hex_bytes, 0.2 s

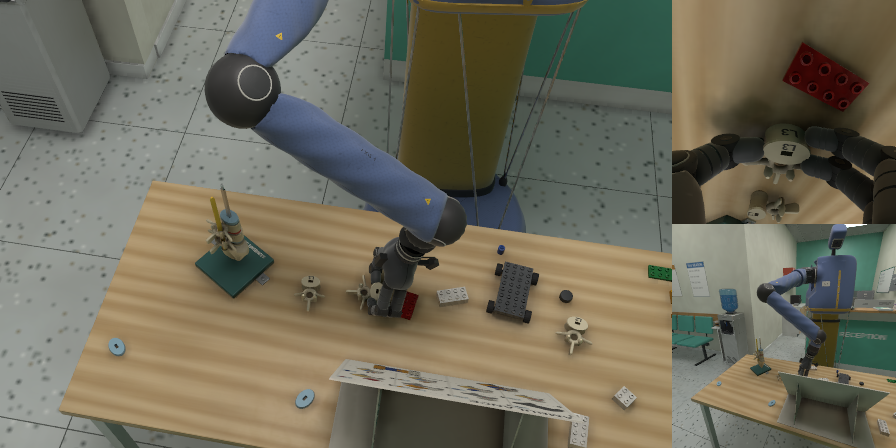R 67 1402 766, -34 94 -2, 7 1 -100, 36, tips 0 -29 158, 15 29 160, -15 28 160. Base. Camera 1415, -1 83 56, 100 1 0

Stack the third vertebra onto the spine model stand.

7FB7FD810800800800DCA800800800800800800800800800800800800
